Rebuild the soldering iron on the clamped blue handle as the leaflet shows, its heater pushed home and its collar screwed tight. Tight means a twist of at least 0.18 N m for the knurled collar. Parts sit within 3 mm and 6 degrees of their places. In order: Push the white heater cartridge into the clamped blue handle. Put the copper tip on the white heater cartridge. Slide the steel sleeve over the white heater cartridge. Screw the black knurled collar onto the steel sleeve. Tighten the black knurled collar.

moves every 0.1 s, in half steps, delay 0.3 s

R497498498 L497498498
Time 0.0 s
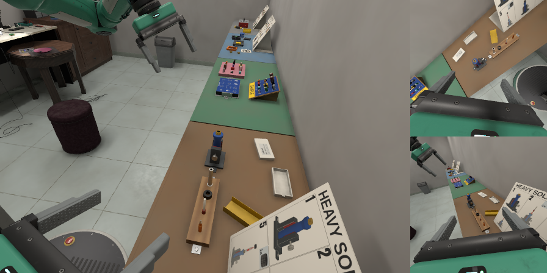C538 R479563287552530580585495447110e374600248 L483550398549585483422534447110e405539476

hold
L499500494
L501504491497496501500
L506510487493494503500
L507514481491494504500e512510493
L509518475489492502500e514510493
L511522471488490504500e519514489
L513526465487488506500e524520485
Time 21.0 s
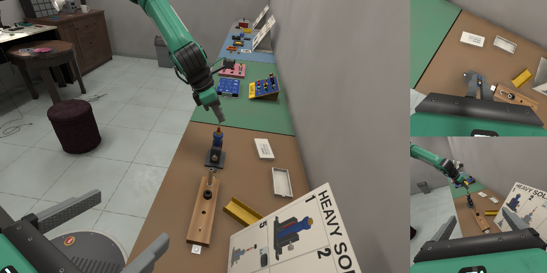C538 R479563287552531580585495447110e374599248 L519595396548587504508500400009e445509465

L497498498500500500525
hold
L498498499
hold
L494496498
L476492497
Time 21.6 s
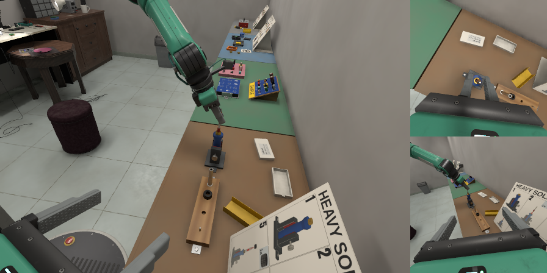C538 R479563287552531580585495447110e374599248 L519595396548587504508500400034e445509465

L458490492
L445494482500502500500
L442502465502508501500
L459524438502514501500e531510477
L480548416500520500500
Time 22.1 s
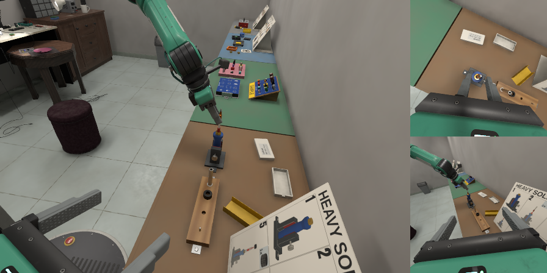C538 R479563287552531580585496447110e374599248 L515594395548587504508500400034e443509467

L496558407500522500500
L493558410500522500500
L486554422500520500500e545538448
L480550435500516500500e537532453
L483536456500510500500
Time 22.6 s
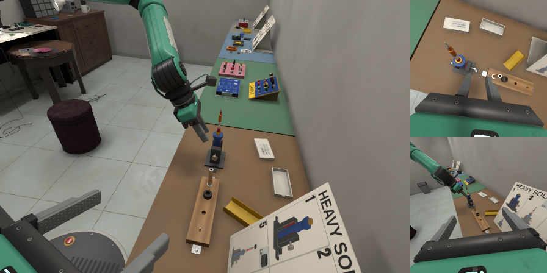C538 R479563287552531580585496447110e374599248 L506603379548588498494500400034e451515459

L487524473
L493512486
hold
hold
hold
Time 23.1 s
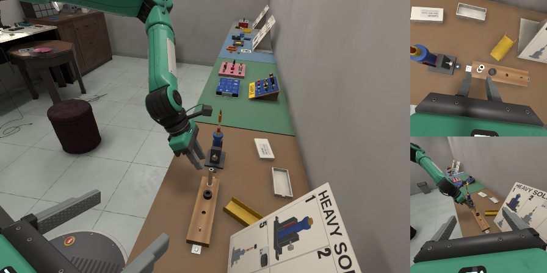C538 R479563287552531580585495447110e374599248 L503615364547588492482501402034e460523449

L508516498
L519538496500502500500
L529554492e514524474
L530556493e515526469
L528548494e513524473
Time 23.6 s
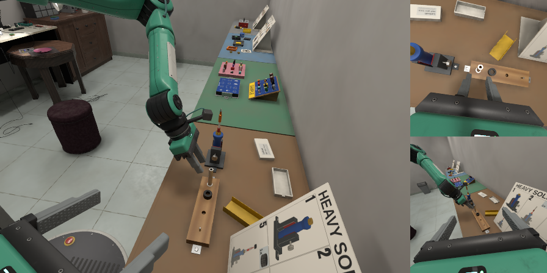C538 R479563287552530580585495447110e374599248 L504618363547588492482500402034e460525448

L519536496e508520479
L511524498e505514484
L508514498e504508490
Le503506492
L498502499
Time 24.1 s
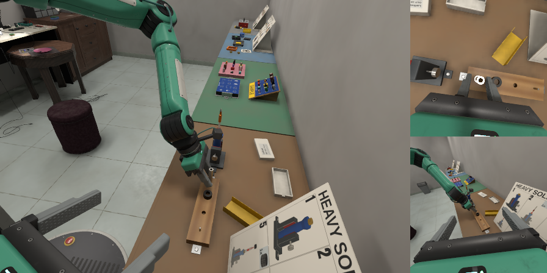C538 R479563287552531580585496447110e375600248 L511631361547588492482500402034e463531441

hold
L497498501500500500466
hold
hold
hold
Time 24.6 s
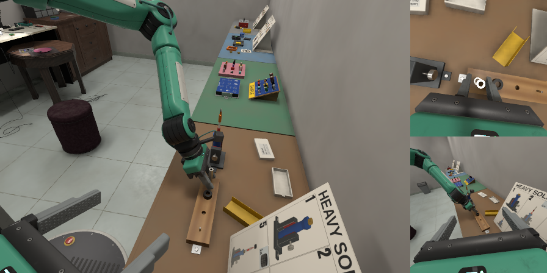C538 R479563287552531580585495447110e374600248 L512633361547588491481500402034e464532440

hold
L498498499
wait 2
L498478499
L498456499
L498436499500498500500e503464514
L498424499500496500500e505456515
L498408499500492500500e503452518
